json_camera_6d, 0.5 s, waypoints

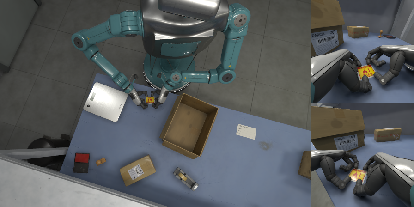R -44 -20 1159, 72 10 68, 8 97 -22, 22, tips 17 21 107, 17 72 108, 6 44 68. L -24 -21 1161, -70 20 68, -6 -97 22, 22, tips 17 -21 106, 17 -72 107, 6 -44 70. Camera 1128, -1 -21 -98
{"right": {"position": [-0.044, -0.020, 1.159], "rotation": [0.685, -0.213, -0.697, 0.079, 0.972, -0.220], "gripper": 0.022, "thumb": [0.017, 0.021, 0.107], "index": [0.017, 0.072, 0.108], "middle": [0.006, 0.044, 0.068]}, "left": {"position": [-0.024, -0.021, 1.161], "rotation": [-0.707, -0.115, -0.698, -0.060, -0.973, 0.222], "gripper": 0.022, "thumb": [0.017, -0.021, 0.106], "index": [0.017, -0.072, 0.107], "middle": [0.006, -0.044, 0.070]}}

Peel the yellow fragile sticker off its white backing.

{"right": {"position": [-0.044, -0.020, 1.157], "rotation": [0.685, -0.213, -0.697, 0.079, 0.972, -0.220], "gripper": 0.019, "thumb": [0.016, 0.023, 0.106], "index": [0.017, 0.070, 0.107], "middle": [0.006, 0.044, 0.068]}, "left": {"position": [-0.024, -0.020, 1.164], "rotation": [-0.709, -0.112, -0.696, -0.062, -0.974, 0.219], "gripper": 0.019, "thumb": [0.016, -0.023, 0.106], "index": [0.017, -0.071, 0.107], "middle": [0.006, -0.044, 0.070]}}
